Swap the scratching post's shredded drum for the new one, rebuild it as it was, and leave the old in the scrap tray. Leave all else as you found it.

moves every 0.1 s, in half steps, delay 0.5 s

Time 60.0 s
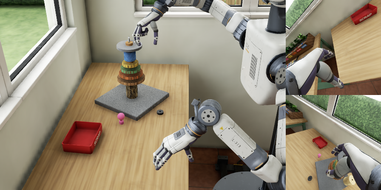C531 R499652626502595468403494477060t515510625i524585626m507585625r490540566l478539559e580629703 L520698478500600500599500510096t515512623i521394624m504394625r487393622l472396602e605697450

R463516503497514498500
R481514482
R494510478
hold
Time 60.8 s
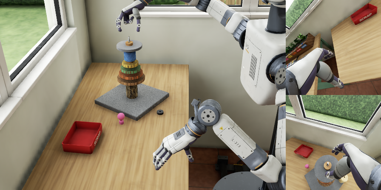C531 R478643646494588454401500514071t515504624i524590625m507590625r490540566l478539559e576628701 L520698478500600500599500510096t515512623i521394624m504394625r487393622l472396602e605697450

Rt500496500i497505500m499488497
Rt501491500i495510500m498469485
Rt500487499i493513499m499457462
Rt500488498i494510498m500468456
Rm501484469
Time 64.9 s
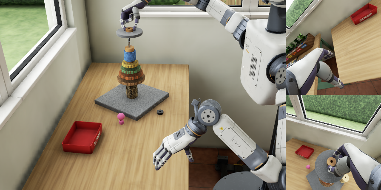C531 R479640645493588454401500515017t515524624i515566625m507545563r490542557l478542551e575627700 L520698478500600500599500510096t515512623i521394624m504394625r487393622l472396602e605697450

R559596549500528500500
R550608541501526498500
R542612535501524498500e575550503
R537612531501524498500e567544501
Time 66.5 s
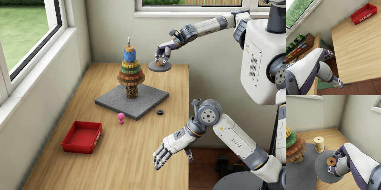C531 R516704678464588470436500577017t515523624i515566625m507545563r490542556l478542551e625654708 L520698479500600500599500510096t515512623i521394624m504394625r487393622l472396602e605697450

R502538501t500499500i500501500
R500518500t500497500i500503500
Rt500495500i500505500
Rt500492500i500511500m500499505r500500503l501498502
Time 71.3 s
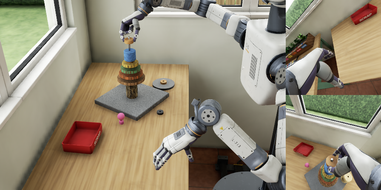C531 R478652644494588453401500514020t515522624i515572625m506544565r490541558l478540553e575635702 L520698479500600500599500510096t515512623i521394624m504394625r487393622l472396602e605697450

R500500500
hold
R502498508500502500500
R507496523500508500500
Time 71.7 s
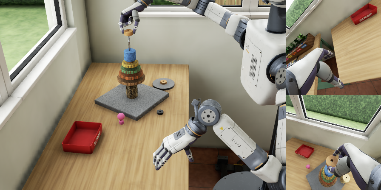C531 R478643644494588454401500513021t515522624i515572625m507544563r490542556l478542551e573633700 L520698478500600500599500510096t515512623i521394624m504394625r487393622l472396602e605697450

R510512541500514500500
R513542552500520500500
R515572560500524500500
R518588564500528500500
R518594567500530500500
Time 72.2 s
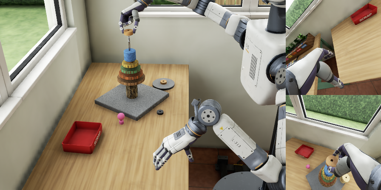C531 R478643644494588454401500514021t515522624i515572625m507545563r490543556l478542551e573633700 L520698478500600500599500510096t515512623i521394624m504394625r487393622l472396602e605697450

R519596570500530500500
R519596570500530500500
R517596569500528500500
R518596567500528500500
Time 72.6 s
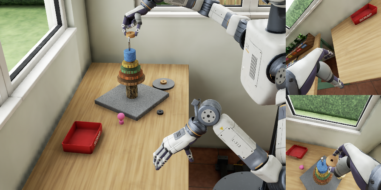C531 R480652655487588455404500528021t515522624i515572625m507545563r490543556l478542551e580636704 L520698479500600500599500510096t515512623i521394624m504394625r487393622l472396602e605697450

R518594567502530501500
R518594567502530501500
R518594567500530500500
R517594569500528500500
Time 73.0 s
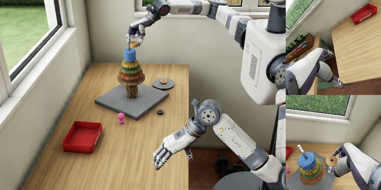C531 R483668666479588458410500544021t515522624i515572625m507545563r490543556l478542551e591641708 L520698479500600500599500510096t515512623i521394624m504394625r487393622l472396602e605697450

R516594568500530500500
R517596566501530498500
R518596564501530498500
R516598559500526500500
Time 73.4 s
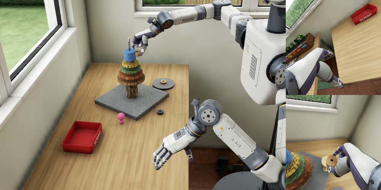C531 R486689681470588463422500563021t515522624i515572625m507545563r490543556l478542551e599642709 L520698479500600500599500510096t515512623i521394624m504394625r487393622l472396602e605697450

R512600549500524500500
R509594536500516500500
R505584519
R502566508t501513497i501487497e470508496
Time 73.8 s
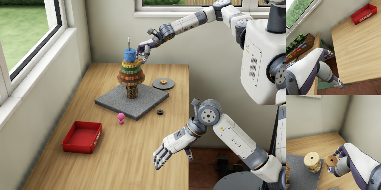C531 R489708695464588470436500577021t515522624i515572625m507545563r490543556l478542551e601643709 L520698479500600500599500510096t515512623i521394624m504394625r487393622l472396602e605697450

R502544501t501500500i500499500e476504497
R502524501t500498500i500502500
R500510500t500496500i500504500
Rt499491500i500509500m500499503r500499502l500499501
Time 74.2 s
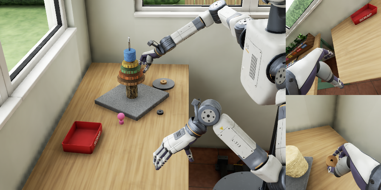C531 R491724703461588475446500584021t515522624i515572625m507545563r490543556l478542551e596645709 L520698479500600500599500510096t515512623i521394624m504394625r487393622l472396602e605697450

Rt500490500i500509500m500499506r500496504l501498505
Rt500494500i500505500m500500507r500499505l500499504
Rm500500506r500499503l501498504
R500498500i500499500m499500505r500500506l500499504
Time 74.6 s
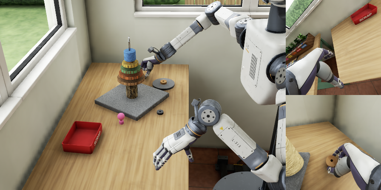C531 R492734704460588475447500585024t515520624i515574625m507545563r490543556l478542551e592646708 L520698479500600500599500510096t515512623i521394624m504394625r487393622l472396602e605697450

R500482500m499500504l501499504
R499462497t500495500i500505500r500499505l500501503
R497436489500496500500t500493500i500507500l501500502
R494418475500488500500l500500501
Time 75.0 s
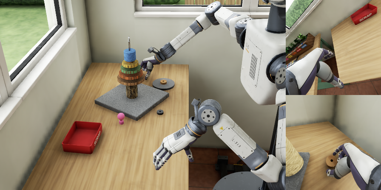C531 R491735704460588475447500585037t515511624i515583625m507544569r490541560l478540555e591647708 L520698479500600500599500510096t515512623i521394624m504394625r487393622l472396602e605697450

R488406458500476500500
R482406440500468500500
R480406432500464500500
R479408429500464500500
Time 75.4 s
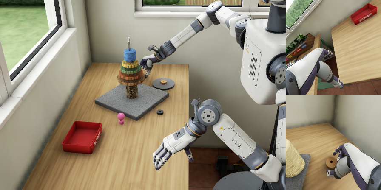C531 R491730704460588475447500585040t515509624i515584625m506544574r490540566l479539559e593646708 L520698479500600500599500510096t515512623i521394624m504394625r487393622l472396602e605697450

R479406429500462500500
R479408429500462500500
R479408429500462500500
R479408429500462500500
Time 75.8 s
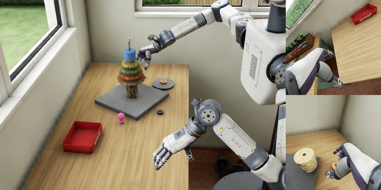C531 R489712695465588469434500575046t515505624i515589625m506544574r490540566l479539560e599644709 L520698479500600500599500510096t515512623i521394624m504394625r487393622l472396602e605697450

R479410429500462500500
R479408429500462500500
R479408429500462500500
R479410427498464499500e447480487 Le500502500
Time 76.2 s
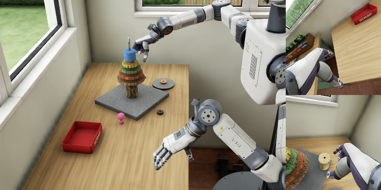C531 R486694681474588462418500557046t515505624i515589625m506544574r490540566l479539560e599643709 L520698479500600500599500510096t515512623i521394624m504394625r487393622l472396602e605697450

R478428419498468499500
R480448416499474502500
R484486421500484500500
R490514436
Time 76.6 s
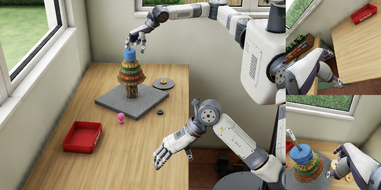C531 R482676667484589456406500534046t515505624i515589625m506544574r490540566l479539560e593641708 L520698479500600500599500510096t515512623i521394624m504394625r487393622l472396602e605697450

R494528459
R496526479t500508500i500493500
R499518495t500505500i500497500
R499510497t501513500i501489500m500500499r500501498l500500499
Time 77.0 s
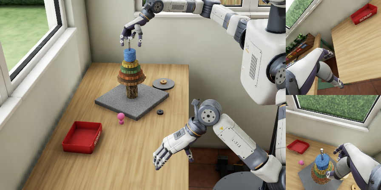C531 R479663651493588454401500515046t515505624i515589625m506544574r490540566l479539560e582638705 L520698478500600500599500510096t515512623i521394624m504394625r487393622l472396602e605697450

Rt500505500i500495500m500500501r499500500l501500500
Ri500495500
Rt500506500i500493500m501500500
Rt501517498i501483498m501500497r500500497l500500498
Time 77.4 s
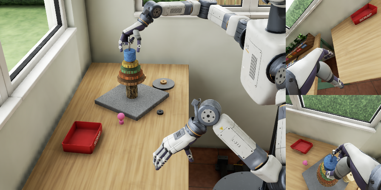C531 R478668644494588454401500514041t515508624i515586625m506544574r490540566l479539560e577638703 L520698479500600500599500510096t515512623i521394624m504394625r487393622l472396602e605697450

Rt502527495i502474495
R500496500m500500497l501500497
R500484500t502528495i503473495m500500497r500500497l501501497
R500466500m500500497
R500444500m500500497r500500497l500500498
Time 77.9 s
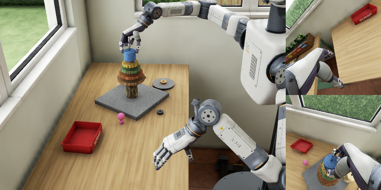C531 R478669643494588453401500514036t515512624i515581625m506544574r490540566l479539560e577638703 L520698479500600500599500510096t515512623i521394624m504394625r487393622l472396602e605697450

R501426498i503473494m500500497r500501497l500500498
R501410498e485474491
R500402500m500500497r500501497l500501498e483470490
R500404500e484466488
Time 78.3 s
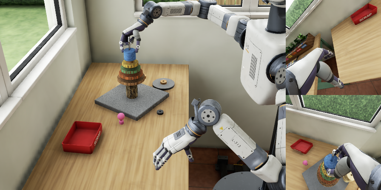C531 R478667644494588454401500514033t515514624i515580625m507544570r490540562l479539556e577638703 L520698479500600500599500510096t515512623i521394624m504394625r487393622l472396602e605697450

R500420500m500500497r500501498l500501498e486472489
R500436500e487478490
R500458500e488490493
R500480500m500501499r500501499l500501499e493496496
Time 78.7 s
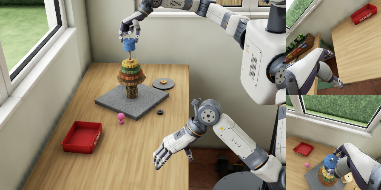C531 R478652643494588453401500514033t514514624i515580625m507544566r490541559l479540554e575635702 L520698479500600500599500510096t515512623i521394624m504394625r487393622l472396602e605697450

hold
hold
hold
R505494484
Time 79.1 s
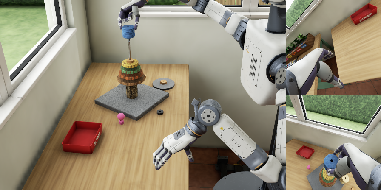C531 R478637643494588453401500514033t514514624i515580625m507544563r490541557l478541551e572629700 L520698478500600500599500510096t515512623i521394624m504394625r487393622l472396602e605697450

R509494466
R513514443500498500500
R517542429
R521566422500498500500
R522576420
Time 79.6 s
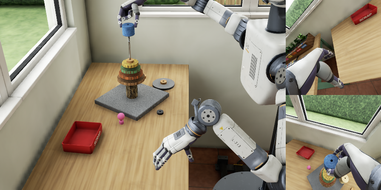C531 R478636643494588453401500514034t514514624i515580625m507545563r490542556l478542551e571629699 L520698479500600500599500510096t515512623i521394624m504394625r487393622l472396602e605697450

R522586420500498500500e490510497
R520590423
R519592430
R518596434500498500500
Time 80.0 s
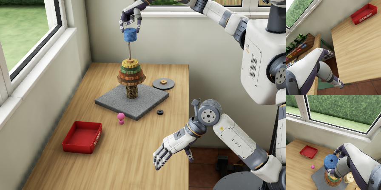C531 R481640632494588454401500513034t514514624i515580625m507545563r490542556l478542551e570629698 L520698478500600500599500510096t515512623i521394624m504394625r487393622l472396602e605697450

R516598438
R515600439
R515602439e467524481
R516604442500498500500e465526477
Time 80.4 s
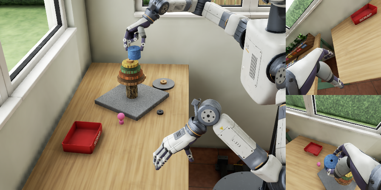C531 R485657617494588454401500512034t514514624i515580625m507545563r490542556l478542551e568631698 L520698478500600500599500510096t515512623i521394624m504394625r487393622l472396602e605697450

R516602442
R515604444
R515602444
R514604445e462548463
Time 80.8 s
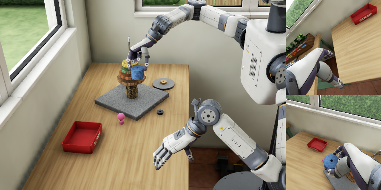C531 R488676605495588454401500511034t514514624i515580625m507545563r490542556l478542551e563636695 L520698479500600500599500510096t515512623i521394624m504394625r487393622l472396602e605697451

R513604452500498500500
R510602464
R508594479
R503576490t503521497i502480497r500501500
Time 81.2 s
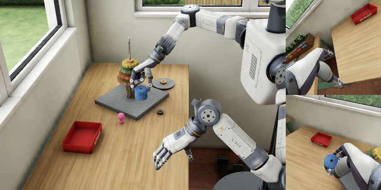C531 R491696594495588454401500510034t514514624i515580625m507545563r490542556l478542551e555643689 L520698479500600500599500510096t515512623i521394624m504394625r487393622l472396602e605697450

R500554496t501507499i501493499
R500536500t500499500i500501500r500499500e499516495
R500516500t499497500i500503500r500499500e499506497
Rt499495500i500505500e500500500
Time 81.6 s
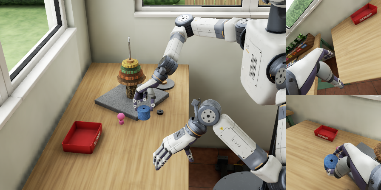C531 R494717585496589454400500509034t514514624i515580625m507545563r490542556l478542551e549653682 L520698478500600500599500510096t515512623i521394624m504394625r487393622l472396602e605697450

Rt500491500i500509500m500499505r500499504l501498504
Rt500493500i500506500m500499506l500499503
Rt501496500m500500506r500499507l501498506
R500490500t501500500m500500506
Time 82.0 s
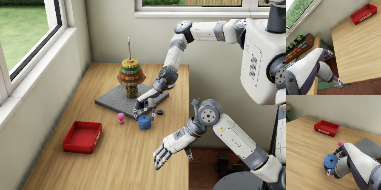C531 R494727584496588453400500509036t515512624i515582625m507545563r490542556l478542551e548661679 L520698479500600500599500510096t515512623i521394624m504394625r487393622l472396602e605697450

R500472500m500500505r500500504l500500503
R490446506t500512500i500489500m500499505r500500503l500500503
R475422515t500506500i501494500m500500502e501450514
R456412527t500503500i500497500e502442515
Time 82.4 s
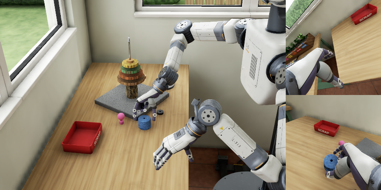C531 R494727584496588454400500509047t514504624i515589625m507544567r490541560l478540554e548661679 L520698478500600500599500510096t515512623i521394624m504394625r487393622l472396602e605697450

R435412538t500503500i500496500e503442514
R425418544e504446512
R417416548500502500500e503448507 Le501500498
R417416548t500499500i500499500e501454503 Le501500498
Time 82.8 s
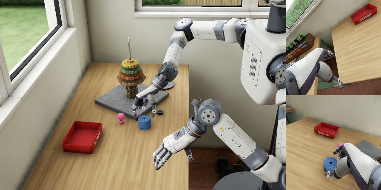C531 R493720585496588454400500509039t515509625i515584626m507543574r490540565l478540558e548658680 L520698479500600500599500510096t515512623i521394624m504394625r487393622l472396602e605697450

R417416548t501510499i501489499m500500499r500500499l500500499e496460495
R417418548t500502500i500499500m500500501r500500501l501500500e493462491
R418420547t500509499i500492499m500500499r500500499
R418420547t499497500i499505500m500500501r500500501l500500501
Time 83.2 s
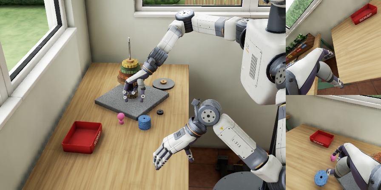C531 R481703592496588454400500509033t515513625i515579626m507544574r490540566l479539559e549647683 L520698479500600500599500510096t515512623i521394624m504394625r487393622l472396602e605697450

R418418547499502502500i500504500
R420416548
R420420548
R419418550
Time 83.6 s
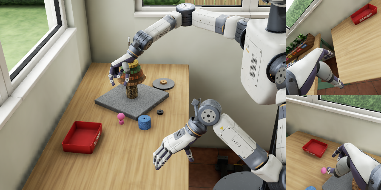C531 R464687601496588454401500510025t516518624i515574625m507544574r490540566l479539559e548639682 L520698479500600500599500510096t515512623i521394624m504394625r487393622l472396602e605697450

R419418550
R431420561502502501500e469468447
R449426574
R485446587
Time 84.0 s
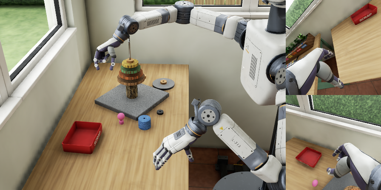C531 R449671610495588453401500511029t515516624i515577625m507544574r490540566l478539560e545634678 L520698479500600500599500510096t515512623i521394624m504394625r487393622l472396602e605697450

R535482589500502500500
R575516582
R596536569500502500500
R604546555500502500500e598522605
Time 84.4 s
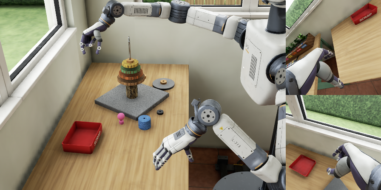C531 R434656621495588453401500511030t515516624i515578625m507544574r490540566l478539560e539630668 L520698478500600500599500510096t515512623i521394624m504394625r487393622l472396602e605697450

R605550546
R604552544
R604552544
R603556538
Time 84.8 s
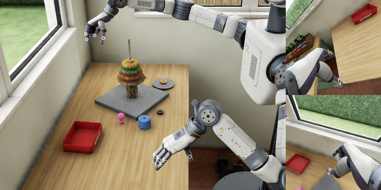C531 R441653637494588454401500512030t515516624i515578625m507544574r490540566l478539560e544629676 L520698479500600500599500510096t515512623i521394624m504394625r487393622l472396602e605697450

R598558524498500499500
R572556496
R535548465
R505540452
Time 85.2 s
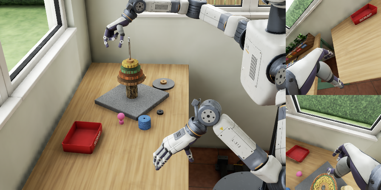C531 R461663646493588454401500513030t515516624i515578625m507544574r490540566l478539560e562634694 L520698478500600500599500510096t515512623i521394624m504394625r487393622l472396602e605697450

R495532465e485496494
R496524484t501512500i500488500
R499512497
R500506500t500505500i500495500
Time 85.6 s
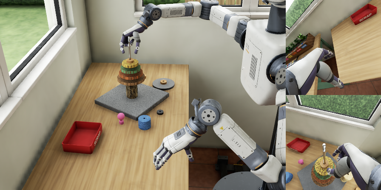C531 R478673650493588453401499514030t515516624i515578625m507544574r490540566l478539560e580640704 L520698479500600500599500510096t515512623i521394624m504394625r487393622l472396602e605697450

Rt500506499i501495499m500500499r500500499l500500499
Rt501515496i502485496m500500497r500500497l500500497
Rt502525492i503477492l501500497
Ri503477492m500500497r500500497
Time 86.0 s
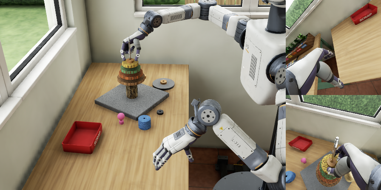C531 R478679643494588453401500513022t515521624i515572626m507544574r490540566l478539560e578640703 L520698478500600500599500510096t515512623i521394624m504394625r487393622l472396602e605697450

R500498500t502525493i503476492m500500497r500500497l501501498
R500486500t502524493m500500497l501500498
R500470500m500500497r499500497l500500498
R500444500i504476492m500500497r499500497l500500498
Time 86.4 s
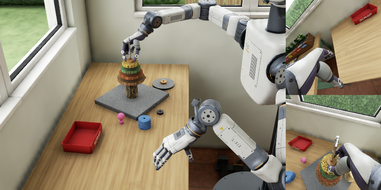C531 R478680643494588453401500513016t515525624i516568625m507544572r491540564l478539558e578640703 L520698478500600500599500510096t515512623i521394624m504394625r487393622l472396602e605697450

R500420500
R500400500t502524492m500500497r500501497l500501498
R500388500
R498388499m500500497l500501498
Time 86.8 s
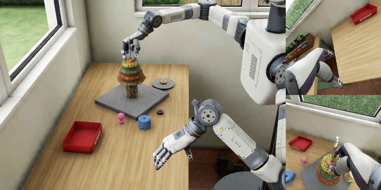C531 R478678643494588453401500513014t515526624i515568625m507544569r491540561l479540555e578640703 L520698479500600500599500510096t515512623i521394624m504394625r487393622l472396602e605697450

R498394499e479470488
R500412500m500501498r500501499l500501499e486466489
R500434500e489474491
R500464500e490490494
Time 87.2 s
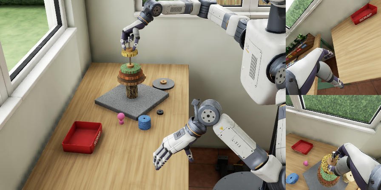C531 R478662643494588453401500513015t515526624i515568625m507544565r490541558l479540553e577637703 L520698478500600500599500510096t515512623i521394624m504394625r487393622l472396602e605697450

Rr500501499e495498497
hold
hold
hold
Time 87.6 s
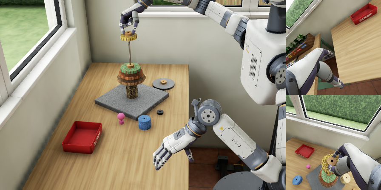C531 R478643643494588453401500513015t515526624i515568625m507544563r490542557l478541551e574632701 L520698478500600500599500510096t515512623i521394624m504394625r487393622l472396602e605697450

R516492496500498500500
R535488493500494500500
R563496489500486500500
R581514485500478500500
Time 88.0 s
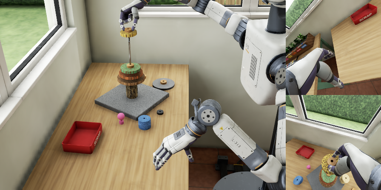C531 R478640643494588453401500513015t515526624i515568625m507545562r490542556l478542551e573630700 L520698479500600500599500510096t515512623i521394624m504394625r487393622l472396602e605697450

R592540483500474500500
R589562483500474500500
R579582484500476500500
R571592487500478500500
R560600489498480499500
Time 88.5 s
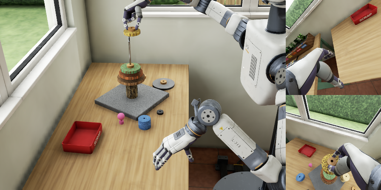C531 R482639642495588453401500511015t515526624i515568625m507545562r490543556l478542551e576631702 L520698478500600500599500510096t515512623i521394624m504394625r487393622l472396602e605697450

R553606490499482497500
R547608491501482498500
R547610491500480500500
R547610491500480500500
